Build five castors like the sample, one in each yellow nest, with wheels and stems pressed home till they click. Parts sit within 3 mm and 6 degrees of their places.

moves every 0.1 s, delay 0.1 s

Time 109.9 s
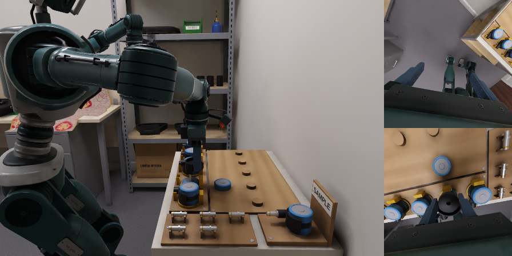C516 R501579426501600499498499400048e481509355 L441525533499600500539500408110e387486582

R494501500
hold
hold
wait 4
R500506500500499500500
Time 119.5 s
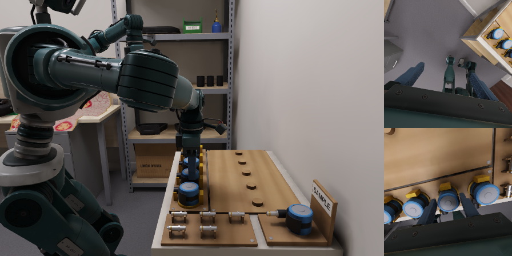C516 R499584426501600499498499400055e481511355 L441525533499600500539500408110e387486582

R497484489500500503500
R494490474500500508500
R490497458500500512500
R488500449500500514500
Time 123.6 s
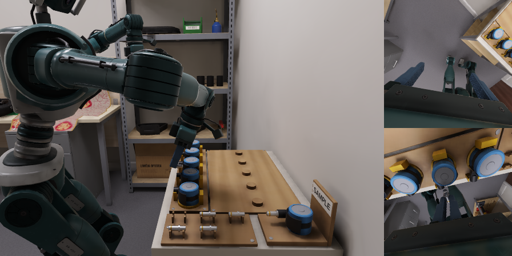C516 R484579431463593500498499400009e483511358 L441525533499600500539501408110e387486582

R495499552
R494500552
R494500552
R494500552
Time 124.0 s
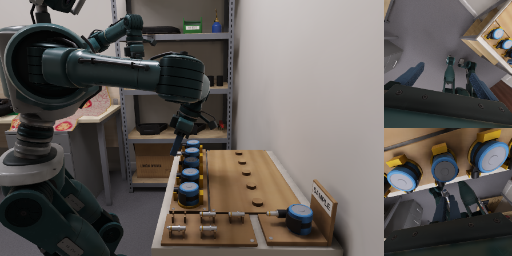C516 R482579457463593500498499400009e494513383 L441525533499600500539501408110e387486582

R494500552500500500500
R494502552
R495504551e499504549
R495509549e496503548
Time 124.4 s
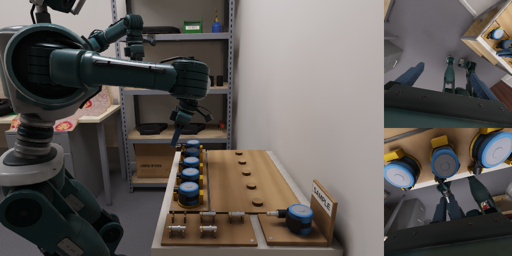C516 R480579477463593500498499400009e497515400 L441525533499600500539501408110e387486582

R496513546e492508546
R498515537e491510537
R500516527
R502515516
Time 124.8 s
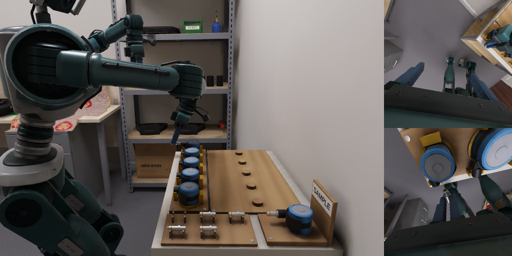C516 R479585495463593500498499400009e494518420 L441525533499600500540500408110e387486582

R503510509
R502505503
hold
hold
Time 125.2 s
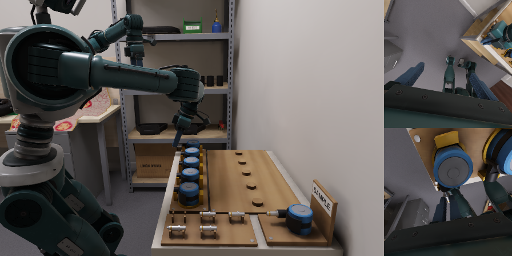C516 R480589499463593500498499400009e493521425 L441525533499600500539500408110e387486582

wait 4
R504500499
R507501499
R509501499
R509500499
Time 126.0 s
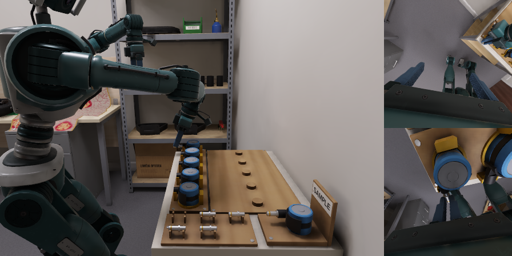C516 R481589498463593500498499400009e493521425 L441525533499600500539500408110e387486582

R509501499500500499500
hold
hold
hold
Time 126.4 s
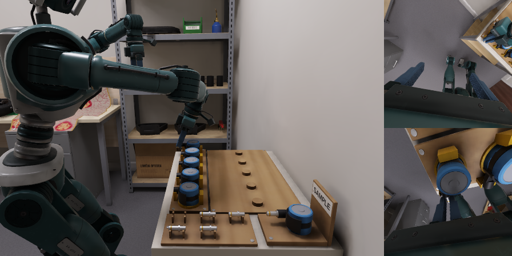C516 R484589498463593500498500400009e493521425 L441525533499600500539500408110e387486582

R505501500
R510501500
R514501500
R517501500
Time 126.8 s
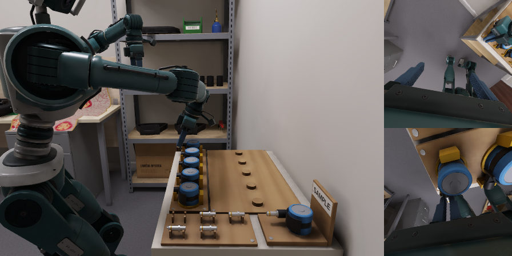C516 R484589498461592500499500400009e492521425 L440525533499600500540500408110e387486582

R517501500
hold
R508502499
R501501498
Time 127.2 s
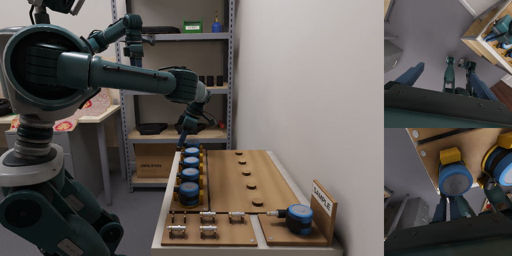C516 R484588499460591500498499400009e492522426 L440525533499600500539500408110e387486582

R497501498
R494501498
R494501499
hold
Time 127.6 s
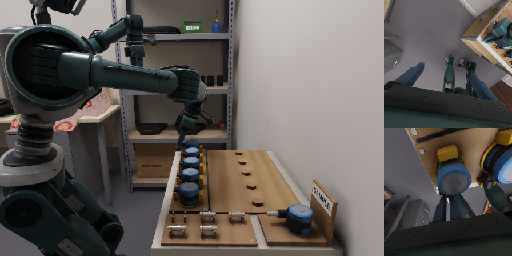C516 R483589498464593501498500400009e493521424 L441525533499600500539500408110e387486582

hold
R500501500
R502501500500500501510
R502501500500500500508
hold
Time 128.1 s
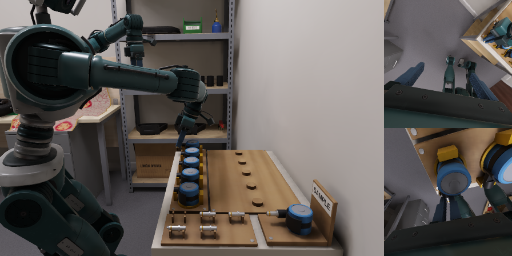C516 R484589498463593500498500400010e493521425 L441525533499600500539500408110e387486582

hold
R500498500
R500492500
R501486496
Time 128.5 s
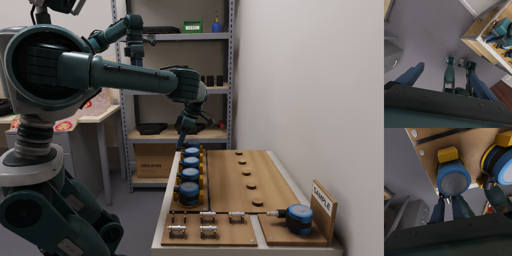C516 R484589498464593500498500400017e493521425 L441525533499600500539500408110e387486582

R504481483500500501503
R507480468
R510487455
R511495448
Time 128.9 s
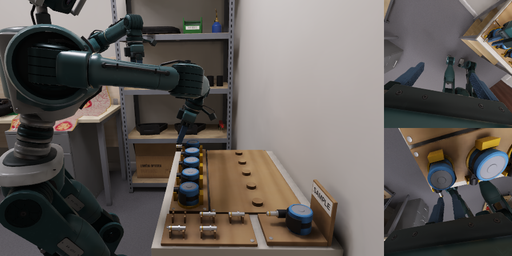C516 R485581491463593500498500400020e495517416 L441525533499600500539500408110e387486582

R511500446
R511500446e500493450
R511500446
R511500447
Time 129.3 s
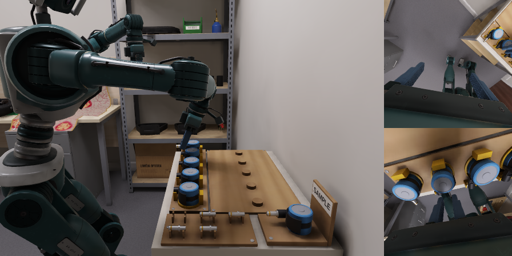C516 R490580467463593501498500400020e496514394 L441525533499600500539500408110e387486582

R511501446
R512500446
R512500447
R512500446
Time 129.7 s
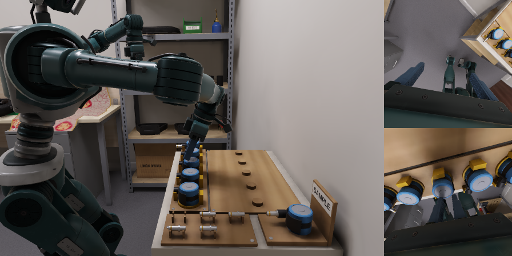C516 R494580444463593501498500400020e491513373 L441525533499600500539500408110e387486582

R511500447
R512500447e479494465
R512500446e479492469
R512500446499500499500
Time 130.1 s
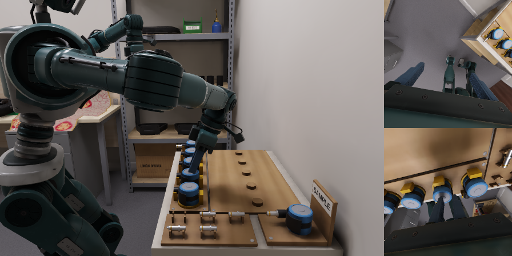C516 R498580420462593501498500400020e482511356 L441525533499600500539500408110e387486582

R512501447
R511504449
R509509457
R507513467
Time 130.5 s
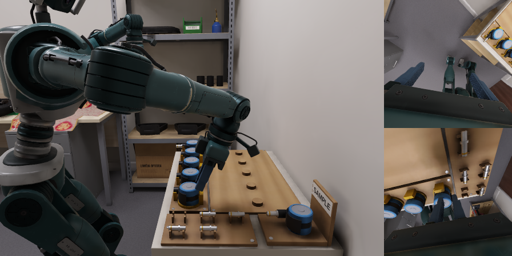C516 R503581397463593500498499400020e471509345 L441525533499600500539500408110e387486582

R505512478
R503509488
R501505495
hold
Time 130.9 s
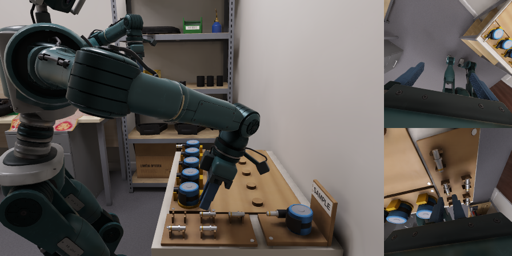C516 R504586386463593500498499400020e468510342 L441525533499600500539500408110e387486582

hold
hold
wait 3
R500506501
R500512501
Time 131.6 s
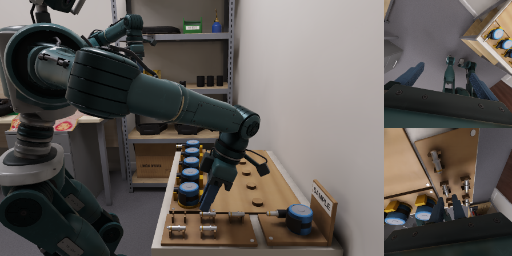C516 R504586386463593500498499400020e468510342 L441525533499600500539500408110e387486582

R500513500
R500510500501500500480
R500506500
R500503500
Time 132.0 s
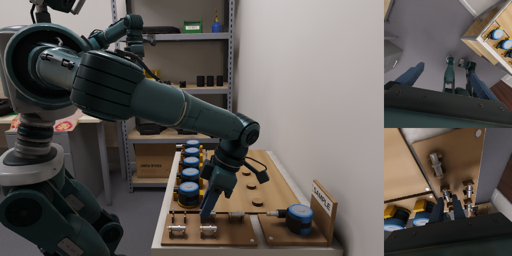C516 R504591386462593500498500400017e469511343 L441525533499600500539500408110e387486582

hold
hold
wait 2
R500495500
R500486502
